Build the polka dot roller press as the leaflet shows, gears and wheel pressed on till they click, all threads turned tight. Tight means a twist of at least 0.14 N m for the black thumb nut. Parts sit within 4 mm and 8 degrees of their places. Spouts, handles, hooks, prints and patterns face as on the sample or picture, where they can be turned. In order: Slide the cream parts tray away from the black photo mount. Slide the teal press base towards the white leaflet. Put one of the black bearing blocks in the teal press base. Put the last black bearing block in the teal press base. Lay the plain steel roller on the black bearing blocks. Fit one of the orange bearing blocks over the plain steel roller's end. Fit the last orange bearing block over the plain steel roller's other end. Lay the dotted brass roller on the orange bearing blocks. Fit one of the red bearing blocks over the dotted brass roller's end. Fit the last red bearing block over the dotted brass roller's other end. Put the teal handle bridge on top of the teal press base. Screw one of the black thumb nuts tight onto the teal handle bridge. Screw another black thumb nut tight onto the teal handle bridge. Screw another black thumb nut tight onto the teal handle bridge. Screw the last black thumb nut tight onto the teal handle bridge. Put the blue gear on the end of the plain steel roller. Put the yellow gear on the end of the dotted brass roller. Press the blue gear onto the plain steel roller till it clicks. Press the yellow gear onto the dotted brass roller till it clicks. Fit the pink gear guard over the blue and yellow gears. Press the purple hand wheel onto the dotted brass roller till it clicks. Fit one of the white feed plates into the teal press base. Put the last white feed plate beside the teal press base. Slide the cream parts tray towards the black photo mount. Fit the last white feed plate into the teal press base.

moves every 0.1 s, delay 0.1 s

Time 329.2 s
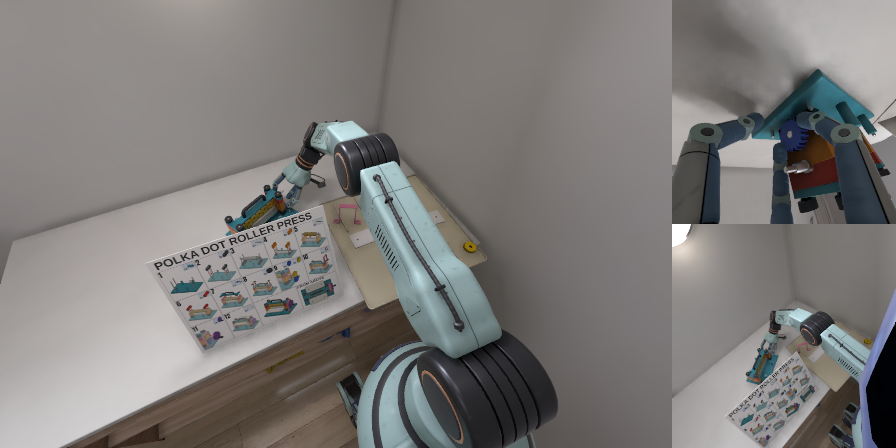C554 R455673401448582477463454419042t500465647i526510649m476508650e515583343 E474554

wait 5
Ri499500500m501500500
R499500501i500500501m501500500
Rt500498500i502501500m498501500
R500500501t500495500i503503500m496503500
R502500503t500491500i511509498m489509498
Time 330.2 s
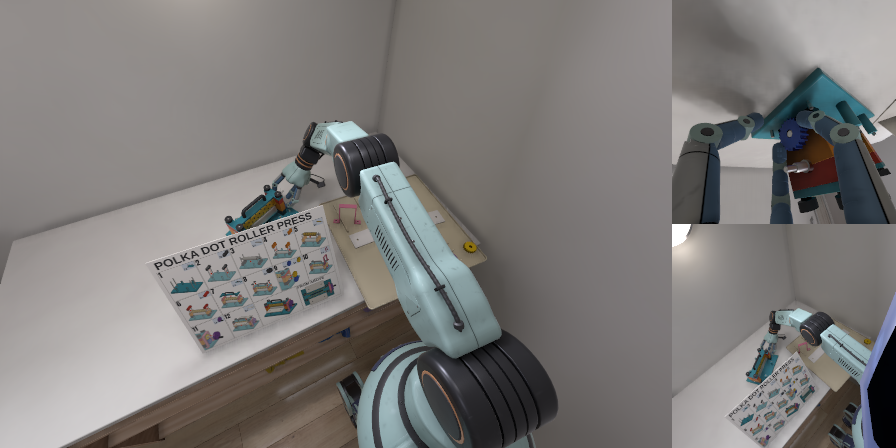C554 R454673401448582476464454419046t500463647i527510649m474508650e515583343 E474554

R505498506t500496500i508508498m490510498
R510491509500500498500t500501500i503505498m495508498
R516483511501501496500t500506500i499502499m500504499
R526474509502503492500i498501499
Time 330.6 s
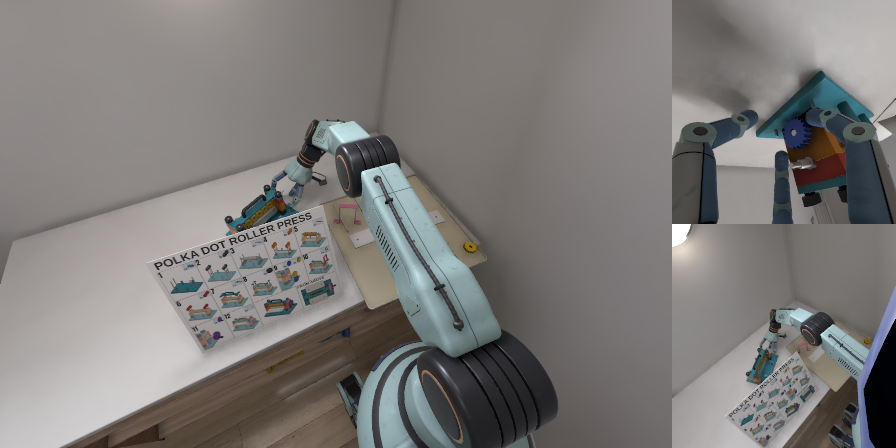C554 R458670404449583477462454419061t500460647i534518647m466517648e517583343 E474554

R536469505502505488500m501500499
R545467498503505485500m501500499
R551469492503506483500
R556474487504506482500
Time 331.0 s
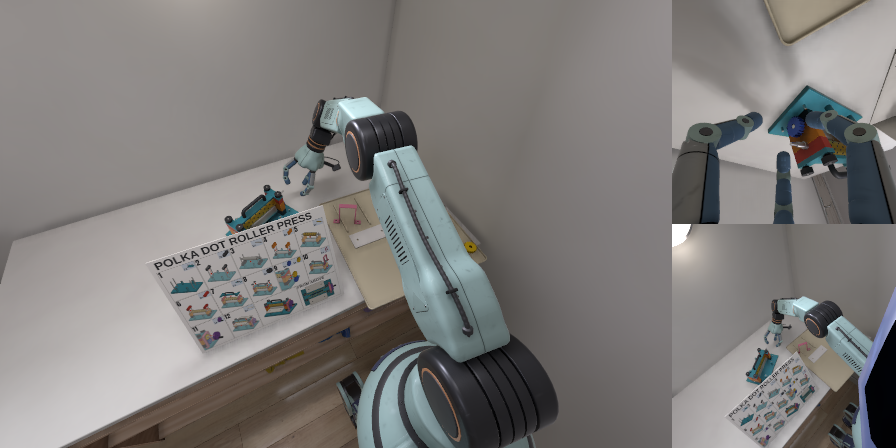C554 R475657405464592484449466421057t500464647i532518647m468518647e522562338 E474554

R559480483504506482500
R560484480504507483500
R560487479505507484500
R559490478505506484500i499500500
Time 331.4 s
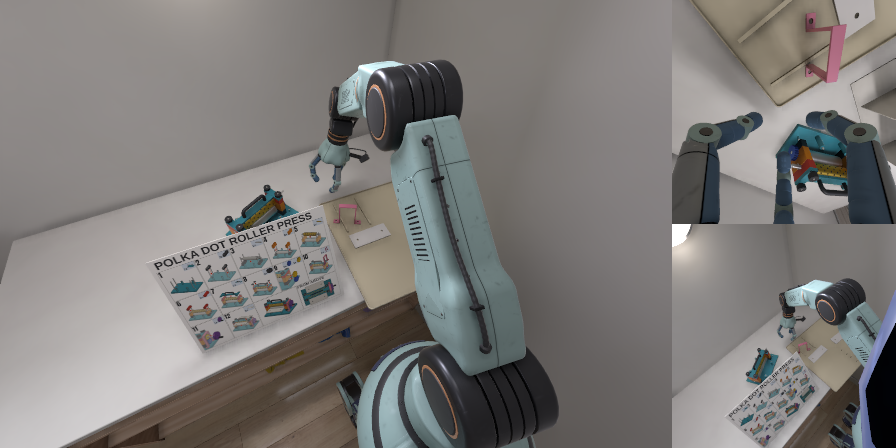C554 R501649398486599493435485426057t500464647i532518647m468518646e529542328 E474554

R560492477505506483500
R560494476506506484500
R560496475506506484500
R559497475506506484500
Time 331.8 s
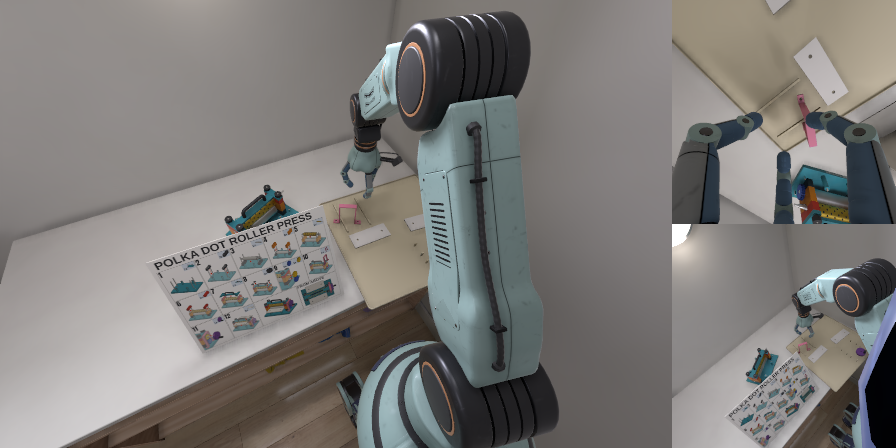C554 R528646389508600502427508432056t500464647i531518647m468518646e535529318 E474554

R559499475507507485500
R560501474507507485500
R559503474508506485500
R557504475508506485500
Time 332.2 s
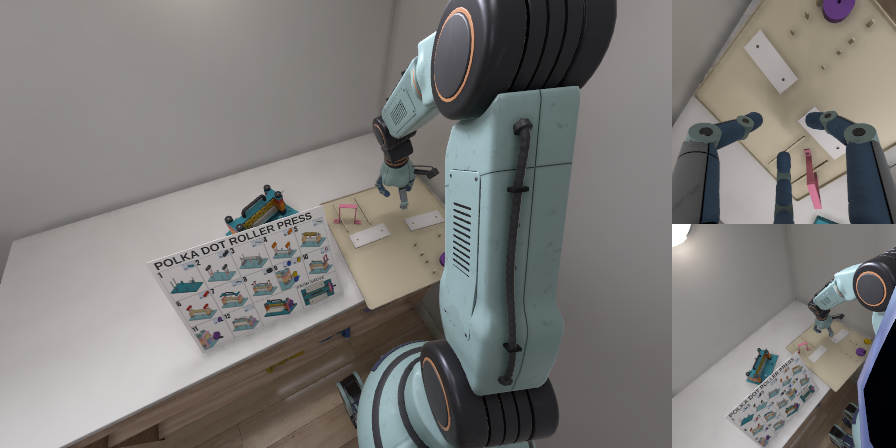C554 R555645378530595511425531442056t500464647i531518647m468518646e540523310 E474554

R556505475508506485500
R554507476508506486500
R551509477509505486500
R549512477509505486500
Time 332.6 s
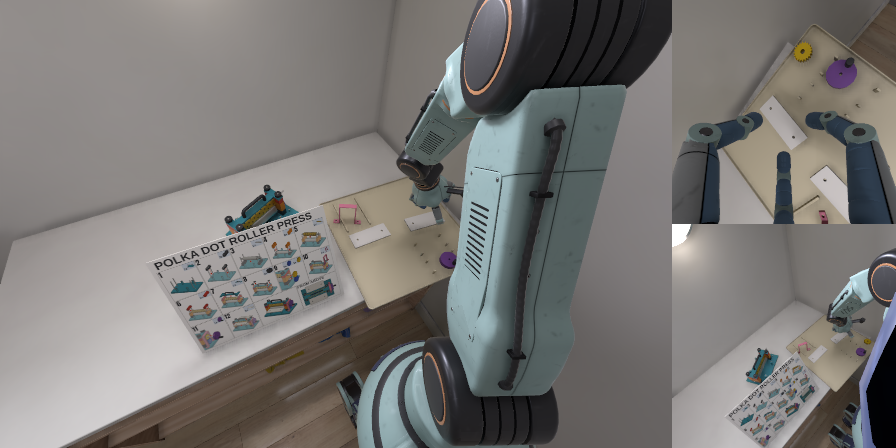C554 R579648368550585519429552453056t500464647i531518647m468518646e545522309 E474554

R546514478509505487500
R545519480510505486500
R542524481511505486500
R534526484510504487500
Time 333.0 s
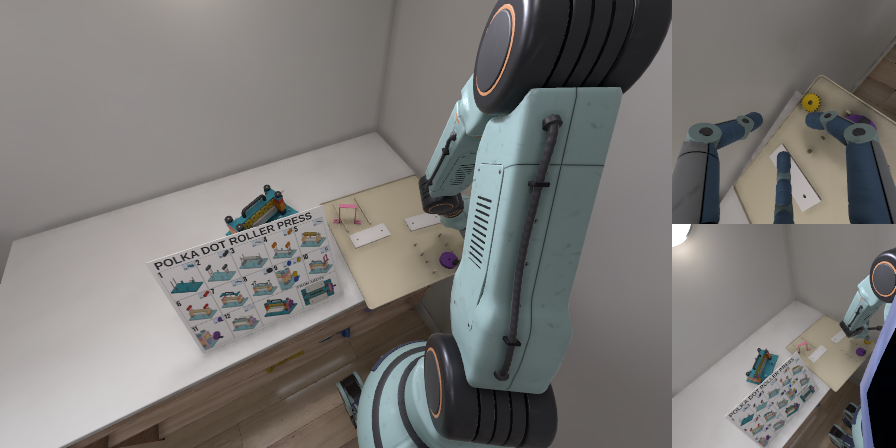C554 R601654358567570525438571467056t500464647i531518647m468518646e552529319 E474554

R526526488509503489500
R516522492507502492500
R507514496504501495500
R502507498
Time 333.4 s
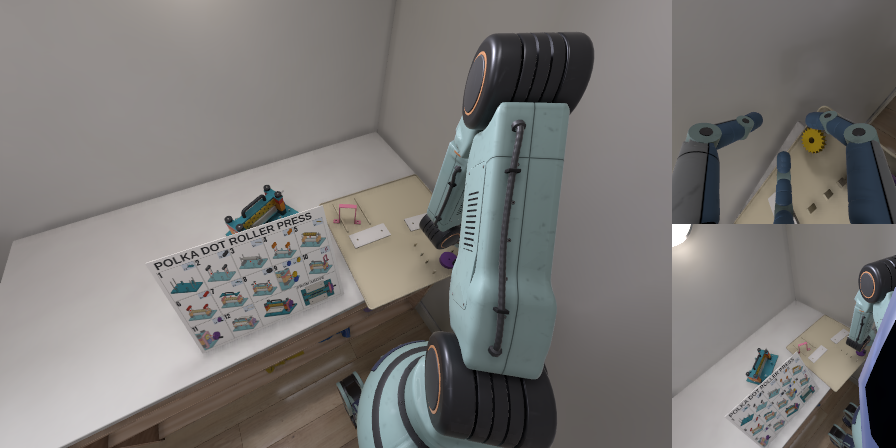C554 R610664354577557530447582479056t500464647i531518647m468518646e556542330 E474554

hold
hold
hold
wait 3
R499504502t500503499i497498499m503499499
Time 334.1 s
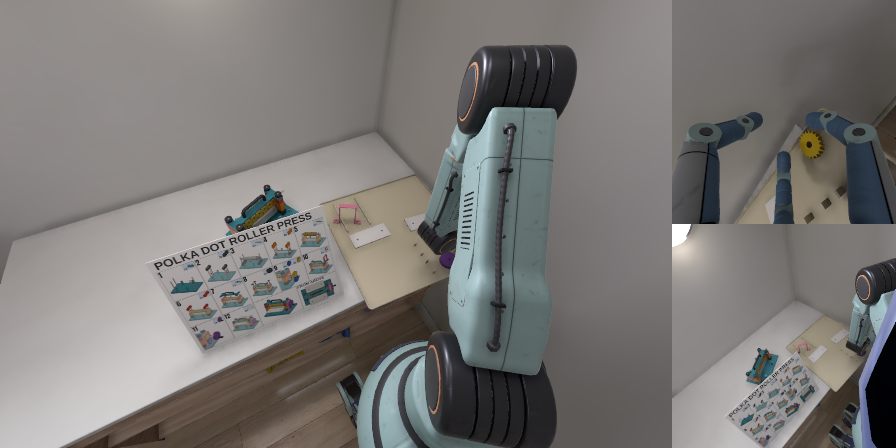C554 R611665354577556530448583479056t500464647i531518646m468518646e556543331 E474554

R498509505t500507498i492495498m508495498
R497516507t500503499i497498499m503498499
R497520507501499500500t500498501i502501501m499501501
R498519504
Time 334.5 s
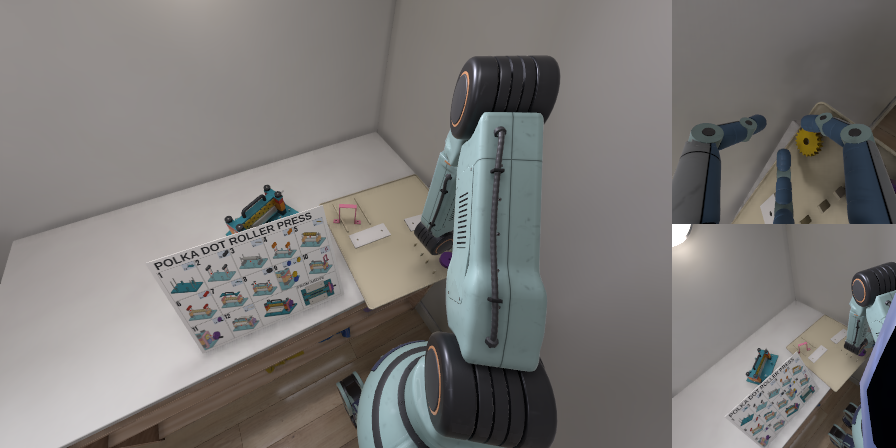C554 R610672356577556531448583479050t500467646i528516646m472516646e556549335 E474554

R499515502
R500510500
R500505500
hold
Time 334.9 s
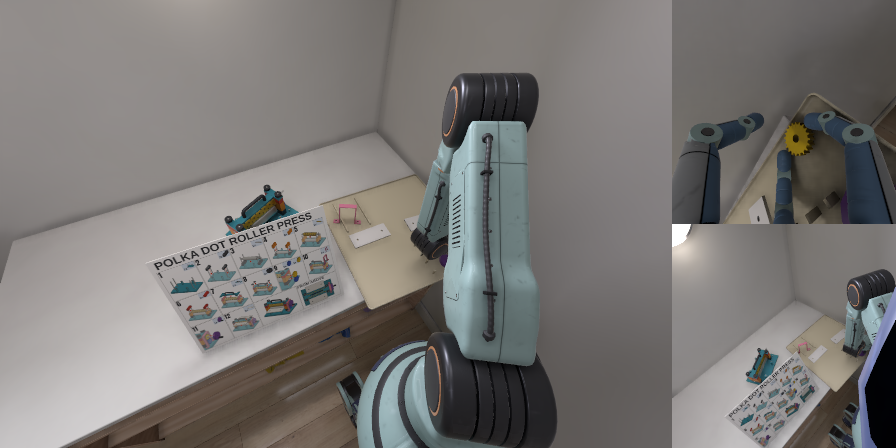C554 R609676357577556531448583480053t500465647i530517647m470517647e556554338 E474554

hold
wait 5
Ri495497501m505497501
hold
Ri495497500m505497500
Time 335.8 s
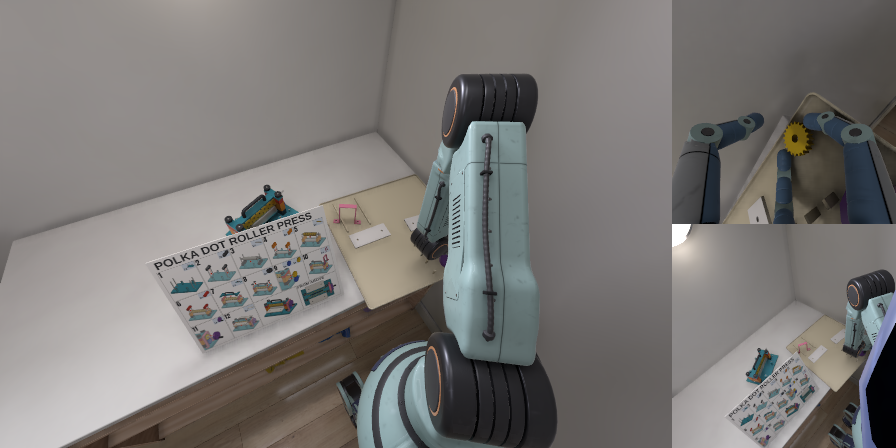C554 R609676357577556531448583480048t500465647i527516647m473515647e556554338 E474554

Ri494496499m506496499
Ri493496499m507496499
hold
Ri492498499m508498499
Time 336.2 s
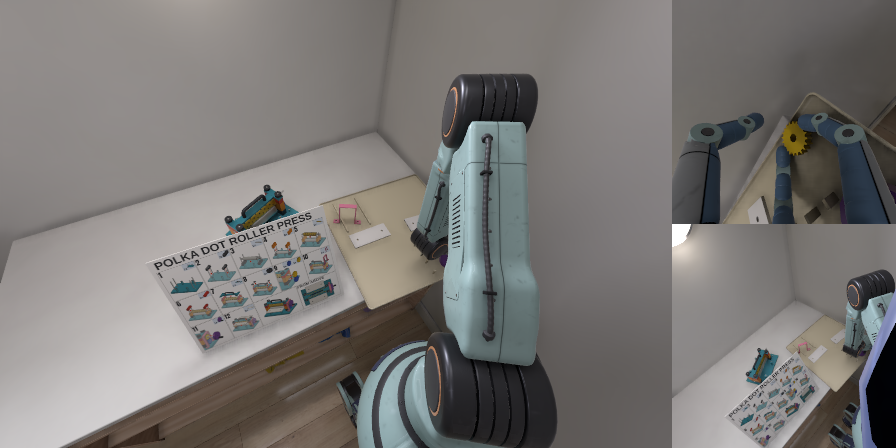C554 R609676357577556531448583480043t500465647i524512648m476512648e556554338 E474554

Ri490499498m509498498
Ri488499497m511499497
Ri487500496m512500496
Ri487501496m513501496
hold
